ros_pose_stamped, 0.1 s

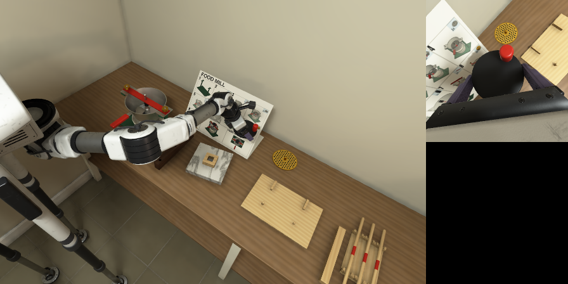R 882 -313 1015, 52 -25 -82, -42 -91 1, 102. Base. Camera 231 -690 1786, 49 41 -77, 71 -69 8
pose: {position: {x: 0.8820, y: -0.3129, z: 1.0151}, orientation: {x: 0.932, y: -0.204, z: 0.293, w: 0.067}}
gripper: {position: 0.1024}
base: {forward: 0.0000, left: 0.0000, turn_left: 0.000}

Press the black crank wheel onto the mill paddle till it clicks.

pose: {position: {x: 0.8815, y: -0.3125, z: 1.0164}, orientation: {x: 0.931, y: -0.204, z: 0.294, w: 0.067}}
gripper: {position: 0.0925}
base: {forward: -0.0184, left: 0.0376, turn_left: 0.043}
